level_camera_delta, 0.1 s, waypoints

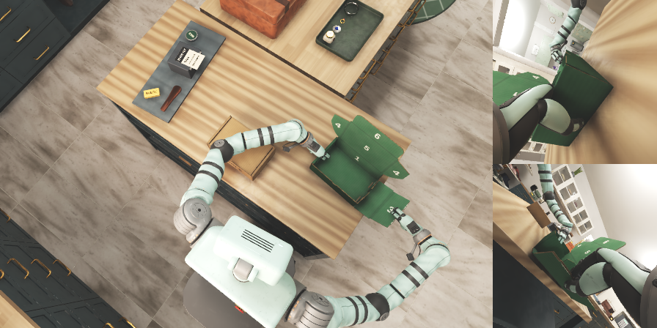R 514 1384 192, -24 78 58, -53 -60 59, 0, tips 13 32 104, 17 44 105, 3 44 105. L 258 1423 443, 39 92 6, -73 26 64, 6, tips 10 -31 103, 17 -49 104, 4 -51 104. Base. Camera 1444, -4 96 28, 100 4 0

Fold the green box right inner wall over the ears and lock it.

R497494505494501495500t501513495i500493497m500496498 L500508501501500501494t504492498i499504498m499502499 B500500500
